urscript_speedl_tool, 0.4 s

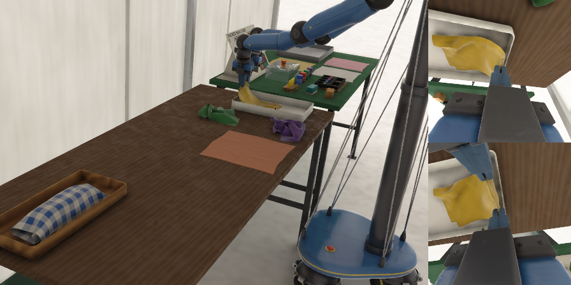R 218 712 2486, -15 96 -22, -91 -5 41, 3. L 191 713 2400, 6 96 26, -91 -5 41, 2. Base. Camera 1632, 3 40 92, 100 -7 0

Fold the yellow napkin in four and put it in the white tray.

speedl(in_tool([-0.003, 0.024, 0.011, -0.12, 0.01, -0.04]), a=5) # right
rq_move(242) # right
speedl(in_tool([-0.001, 0.023, 0.012, -0.13, -0.01, 0.03]), a=5) # left
rq_move(255) # left
set_base([0.001, 0.000, 0.000])
